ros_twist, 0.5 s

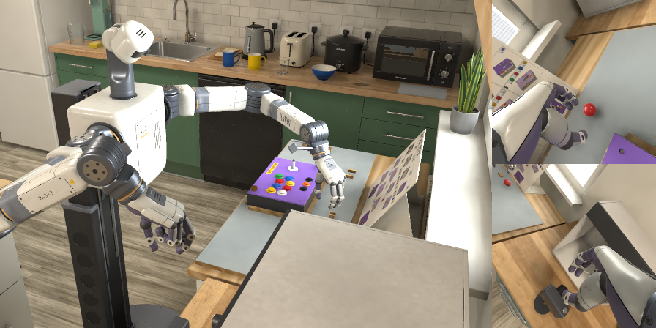R 421 -480 317, 0 -1 -100, 94 35 0, 35, tips 15 22 124, 23 72 126, 6 72 125, -10 41 66, -21 39 60. L 654 169 103, -1 -1 -100, -79 61 0, 48, tips 15 -15 124, 24 -79 125, 6 -78 125, -10 -40 67, -21 -39 60. Camera 796 -1181 897, -26 85 -45, 95 31 2

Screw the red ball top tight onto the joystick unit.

right_twist: {linear: {x: 0.000, y: 0.000, z: 0.000}, angular: {x: 0.00, y: 0.00, z: 0.00}}
right_gripper: {position: 0.035}
right_thumb: {thumb_x: 0.000, thumb_y: 0.000, thumb_z: 0.000}
right_index: {index_x: 0.000, index_y: 0.000, index_z: 0.000}
right_middle: {middle_x: 0.000, middle_y: 0.000, middle_z: 0.000}
right_ring: {ring_x: 0.000, ring_y: 0.000, ring_z: 0.000}
right_little: {little_x: 0.000, little_y: 0.000, little_z: 0.000}
left_twist: {linear: {x: 0.026, y: -0.036, z: -0.059}, angular: {x: 0.01, y: -0.01, z: 0.00}}
left_gripper: {position: 0.049}
left_thumb: {thumb_x: 0.000, thumb_y: 0.000, thumb_z: 0.000}
left_index: {index_x: 0.000, index_y: 0.000, index_z: 0.000}
left_middle: {middle_x: 0.000, middle_y: 0.000, middle_z: 0.000}
left_ring: {ring_x: 0.000, ring_y: 0.000, ring_z: 0.000}
left_little: {little_x: 0.000, little_y: 0.000, little_z: 0.000}
